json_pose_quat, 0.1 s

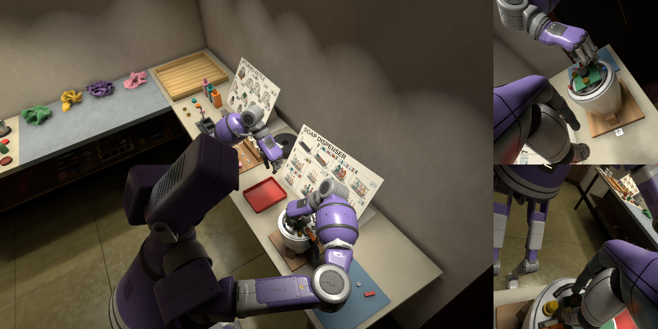R 446 -57 198, 0 0 -100, -76 65 0, 10, tips 15 30 124, 15 68 126, 7 44 74, -10 41 66. L 482 173 261, 0 0 -100, -17 98 0, 10, tips 15 -29 124, 16 -65 125, 7 -43 74, -10 -41 65. Base. Camera 109 -510 1151, 25 63 -74, 87 -48 -11
{"right": {"position": [0.446, -0.057, 0.198], "rotation": [0.001, 0.417, -0.909, 0.000], "gripper": 0.010, "thumb": [0.015, 0.030, 0.124], "index": [0.015, 0.068, 0.126], "middle": [0.007, 0.044, 0.074], "ring": [-0.010, 0.041, 0.066]}, "left": {"position": [0.482, 0.173, 0.261], "rotation": [0.000, 0.087, -0.996, 0.002], "gripper": 0.010, "thumb": [0.015, -0.029, 0.124], "index": [0.016, -0.065, 0.125], "middle": [0.007, -0.043, 0.074], "ring": [-0.010, -0.041, 0.065]}, "base": [0.000, 0.000, 0.000]}

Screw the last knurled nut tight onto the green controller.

{"right": {"position": [0.451, -0.039, 0.198], "rotation": [0.000, 0.416, -0.909, 0.001], "gripper": 0.009, "index": [0.014, 0.064, 0.126]}, "left": {"position": [0.483, 0.173, 0.261], "thumb": [0.015, -0.030, 0.124], "index": [0.015, -0.064, 0.125], "middle": [0.006, -0.043, 0.074], "ring": [-0.010, -0.041, 0.066]}}
